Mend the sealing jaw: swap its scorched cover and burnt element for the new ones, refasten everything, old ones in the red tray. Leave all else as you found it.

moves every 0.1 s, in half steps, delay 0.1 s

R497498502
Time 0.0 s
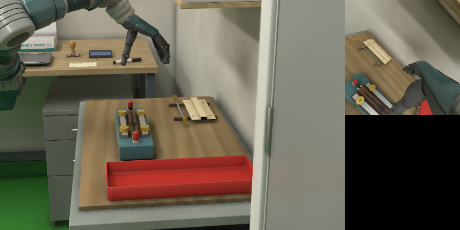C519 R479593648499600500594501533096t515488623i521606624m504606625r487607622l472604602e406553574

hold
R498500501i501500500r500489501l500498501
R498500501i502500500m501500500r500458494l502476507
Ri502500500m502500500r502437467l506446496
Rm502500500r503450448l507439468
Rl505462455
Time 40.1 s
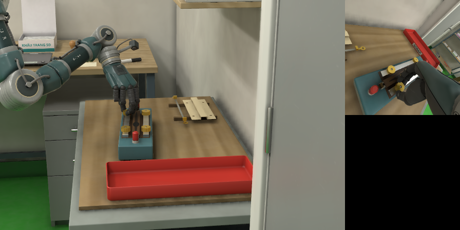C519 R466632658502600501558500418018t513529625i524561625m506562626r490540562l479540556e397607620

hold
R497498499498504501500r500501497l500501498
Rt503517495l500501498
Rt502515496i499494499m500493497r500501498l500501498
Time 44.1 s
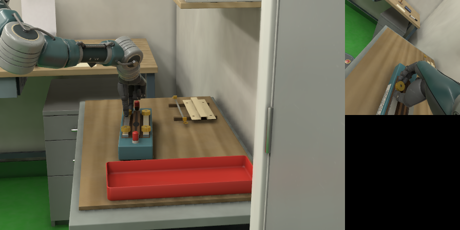C519 R465633658500600499513501599028t515525624i524568625m507568625r490541564l478540558e409568578

R499498506502594499500m499500500e426572508
R498498504502598499500r500499501e427592531
R500498500499604498500l500499501
R500498500499610498500m500499500
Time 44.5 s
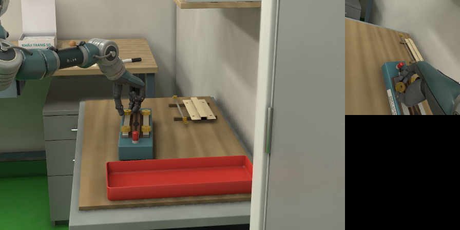C519 R465632659499600501573500568028t515525624i524568625m506568625r490541565l479540559e395581579

R501498502499614498500t500505500i500495500m500495500
R498498501499616498500m500495500
R498498501497616499500i500495500m500495500
R498498501498616501500t500499500i500495500m500495500
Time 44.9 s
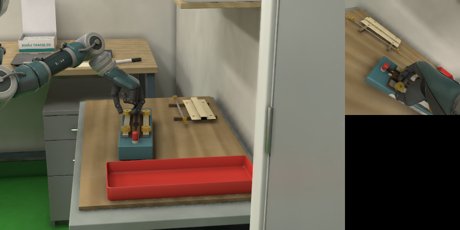C519 R466632658500600501600500494023t515527625i524565625m506564626r490540566l478539560e388599597

R497498502498606501500i500499500m500494500
R497498502498590501500m500494500
R497498502498580501500t501507498i499498499m500498498e517518603
R495498503498558501500t502515497i499494499m500495497r500500498l501501498e504514590
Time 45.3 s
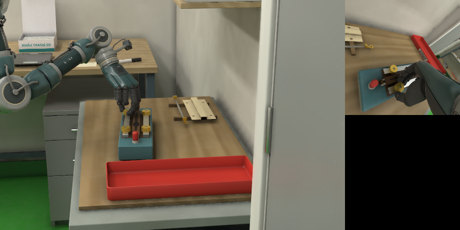C519 R466632658501600501568500427022t514525625i524562625m506561627r490540566l478539560e390610622

Rt502521494i499491497m500492495r500500497
R497498502498506501500r500500497l501500497
Rt502515496r500500497l501500497
Rt502511497i498495498m499493497r500500497
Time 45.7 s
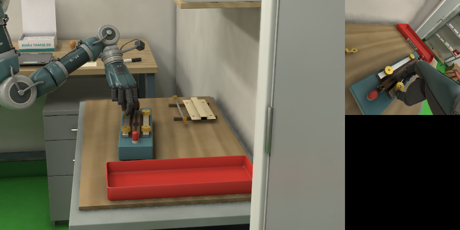C519 R466632658501600501547500412018t514529624i524561625m507562626r490540563l479540557e391612633

R498498504500472500500t502512497r500500497l500500498
R498498504500426500500r500500497l500500498
R499500503500396500500l500500498
R498500504500386500500r500501497l500501498e478466368
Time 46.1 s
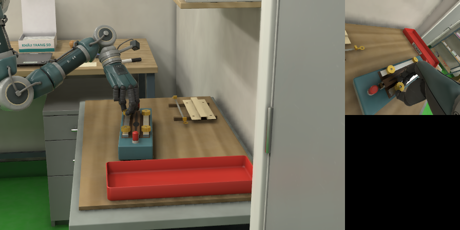C519 R466632658500600500567500425018t515528624i523561625m506562626r490540560l479539554e388611626

R498500504500386500500t500514496i499493498l500501498
R498500504500386500500t500515496i499492498m500492496
R498500504502386499500t500517495i499491498m500491496r499501499l500501499e510416374
R495500503502384499500
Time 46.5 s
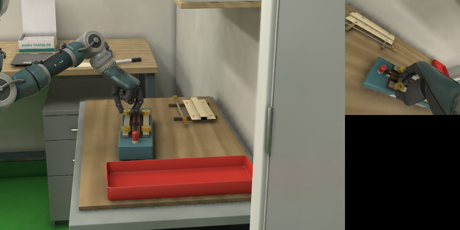C519 R466632658500600500600500499018t516529624i523561625m506561625r490541557l479541552e386602600

R495500503500390500500r500501499l500501499
R497500502501398502500r500502499
R497500502503404501500
R497500502503406501500e561434477
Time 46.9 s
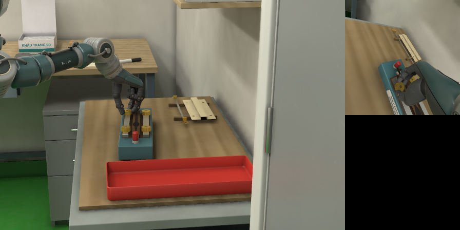C519 R466632659500600499571500571017t515529624i524560625m506561625r490542556l478542551e394583581

R497502502500406500500e569442493
R498502501500400500500
R497500499500392500500
R496502501500386500500
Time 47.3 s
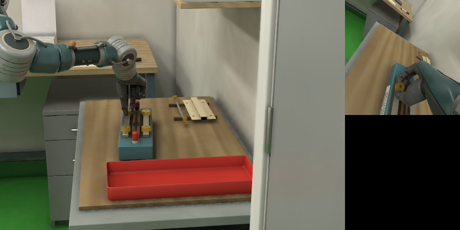C519 R465632658501600500509500600017t515529624i524560625m506561625r490543556l478542551e407573580

R497502502498384501500
R497502502498384501500e579492573
R497500502498384501500
R496500501498384501500
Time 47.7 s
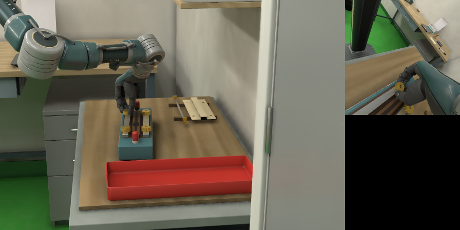C519 R465632658501600501433500574017t515529624i524560625m506561625r490543556l478542551e422573593

R496502501497384499500e561478568
R497502502497384499500e563450557
R497500502497388499500e563428549
R498500501497422499500e544444534
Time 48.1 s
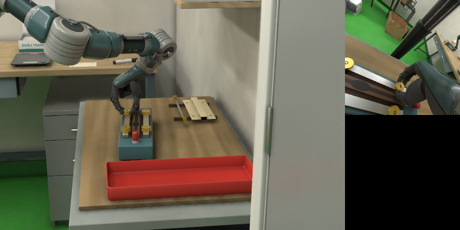C519 R465632658501600501400501500017t516529624i524560625m506561625r490543556l478542551e435567606

R498500501497466499500
Rt499515496i499493497m500492497
Rt499514496
Rt498511497i499495498m500494498
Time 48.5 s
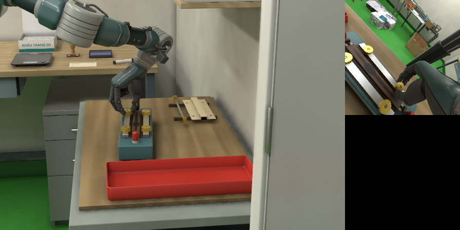C519 R465632658500600500406500466017t515529624i524560625m506561625r490543556l478542551e441560610

R498496501
R498488501t499509498i499496499m499495498
R498480501t500508498i499497499
R498472501t501509498i499496499m500494497e507478496
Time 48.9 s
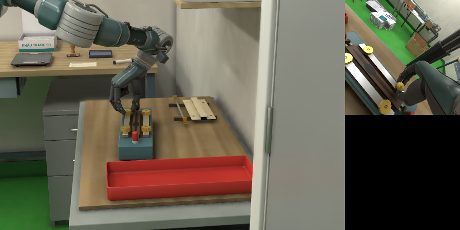C519 R465632658500600500406500466018t514528624i524560625m506562626r490543556l478542551e441560610

R497478502t501506498m500494497e505480497
Rt502503499m500498499e504490502
Rt501503499i500499500m500499500
Rt500497502i501500501m500500502r500497510l501497509
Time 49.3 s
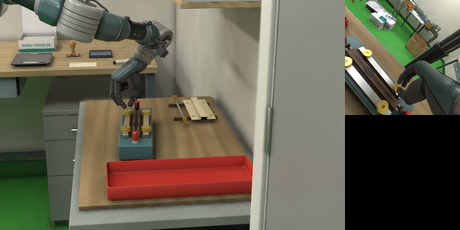C519 R465628657501600500406501466005t515536622i523557624m506556623r490543556l478542551e441557609

Rt500497502i501499501m500499502
Rt500499502i500498501m500498501
Rt500503501i500496501m500496501
Ri500496500m500496500
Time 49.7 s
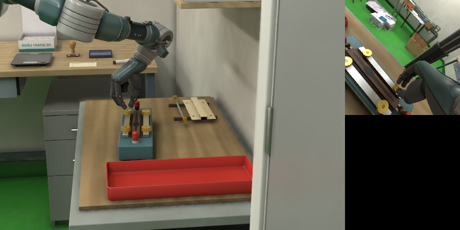C519 R465628657500600500406500466006t515535624i524556625m506555625r490540565l479539559e441556609

Rt500505500i500496500m500496500
R498494501500504500500t500505500
R498484501500516500500t500505500i500498500
R498482501500518500500t500502499i499498499m500499499
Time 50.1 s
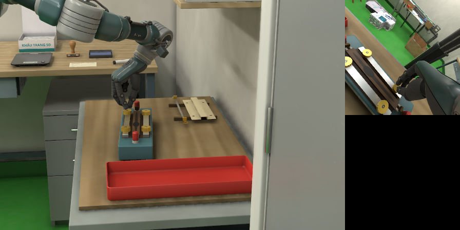C519 R465628658500600500406500467000t515540624i524552626m506551625r490540566l479539560e441556609

R498490501500510500500t501507497i499496498m500497498r500500499l500501499
Rm500496498r500500497l501500497
Rt500504499i500498499m500498499
Rt500502500i500499500m500499500
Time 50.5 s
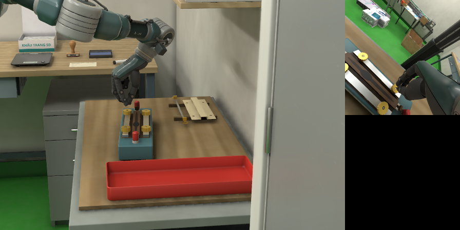C519 R465626657500600500403500475000t515542624i524550625m506550625r490540565l479539558e441556607

Rt500494501i501507501m500508501r500500501l500500501
Rt500485500i501516501m500517501r500500502
Rt500482500i500519500m500520500r500500502l500500502
Ri499515500r500500502
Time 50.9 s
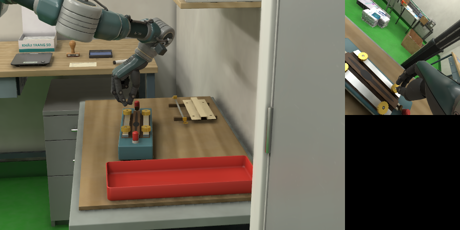C519 R465626658500600500403500475006t515536625i525557626m506558625r490540564l479539558e441556607

Rl500500501
hold
hold
hold
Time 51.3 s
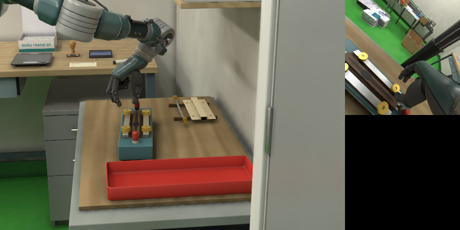C519 R465626658500600500403500475034t515523624i524571626m506571625r490540566l479539559e441556607

hold
R497494502500506500500
R497482502500518500500
R498480501500538500500
R498488501500564500500
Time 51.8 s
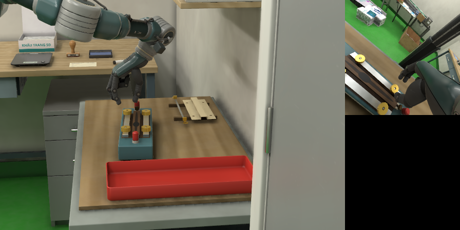C519 R465623658500600500401500484034t515522624i524572626m506572625r490540566l479539559e441556606

R497498499500582500500
R496502501500590500500e465506446
R497502502502590499500
R499502503502590499500
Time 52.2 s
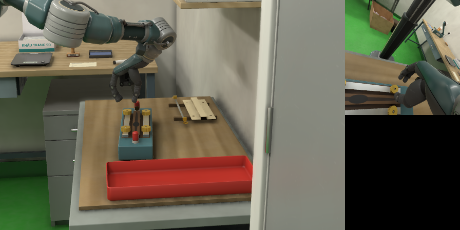C519 R465623657500600499409500542034t515522624i524572626m506572625r490540566l479539559e435557597

R498502501502590499500e451498439
R497500502502590499500
R497500502500590500500
R497502502500590500500
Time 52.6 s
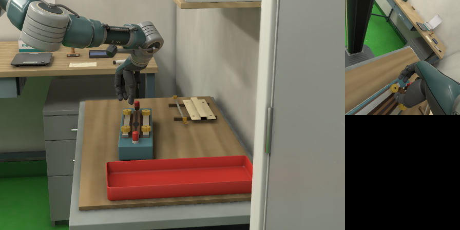C519 R465623658500600500454500589034t515522624i524572626m506572625r490540566l479539559e425556585

R498502501502588499500
R498502501502586499500e455478457
R497502502500584500500
R498500504500580500500
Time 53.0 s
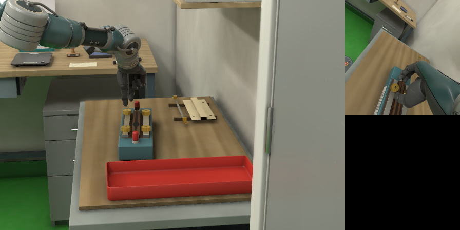C519 R465624657499600500516501599034t515522624i524572626m506572625r490540566l479539559e414554575

R495502503502576499500e463520484
R495502503502576499500
R496502501500576500500
R499500503499580498500
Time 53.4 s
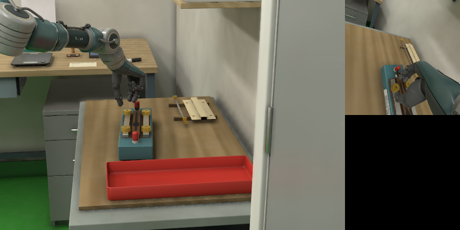C519 R465624658499600500566500575034t515522624i524572626m506572625r490540566l479539559e408556572

R501500504499586498500
R502500503499590498500
R501500502500590500500
R498502501500592500500
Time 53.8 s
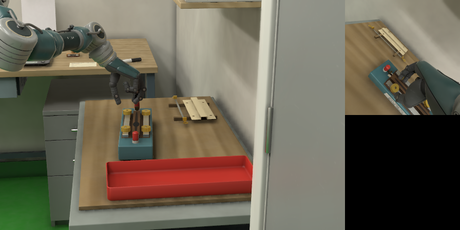C519 R465625658500600500597500523034t515522624i524572626m506572625r490540566l479539559e407565575

R498502501500592500500
R498504501497590499500
R498504501498590501500e529558581
R497502502498580501500
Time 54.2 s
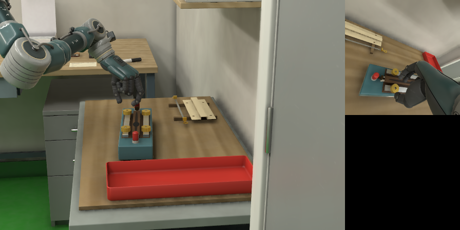C519 R466625658500600501591500459034t515522624i524572626m506572625r490540566l479539559e411580588

R497502502498560501500
R497502502497544502500e527504535
R498502504498536501500e563448512
R499500503500536500500e581416500
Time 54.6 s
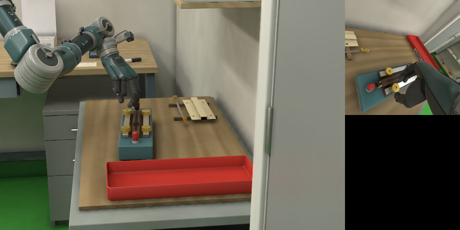C519 R465625658500600501566500425034t515522624i524572626m506572625r490540566l479539559e416586600

R501508497498534501500e560436504
R499518498499528503500e529472512
R496516501499516503500e511492510
hold
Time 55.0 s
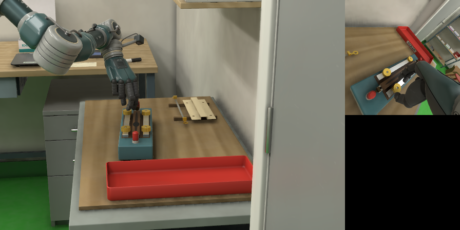C519 R466628658500600500548500412034t515522624i524572626m506572625r490540566l479539559e428574602

hold
R499500503500500500500
hold
hold
R497506502
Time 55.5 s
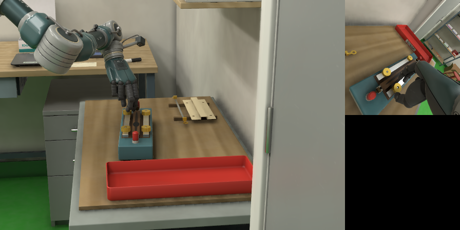C519 R466629658500600500547500412034t515522624i524572626m506572625r490540566l479539559e429574602

R497514502
R497518502
R499518503
R499512503
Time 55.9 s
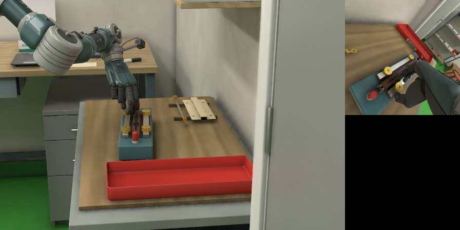C519 R466631658499600500547500412034t515522624i524572626m506572625r490540566l479539559e428575603

hold
R497502502t500502500i500497499m500499500
Rt500505500i500494500m500495500
Rt500505500
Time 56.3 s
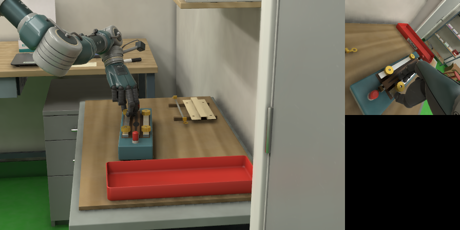C519 R466633658500600500547500412034t515523624i524571626m506571625r490540566l479539559e428576603

Rt500504500i500495500m500495500
Rt500499500i500493499m500495500
Ri500493499m500495500
Rm500495500
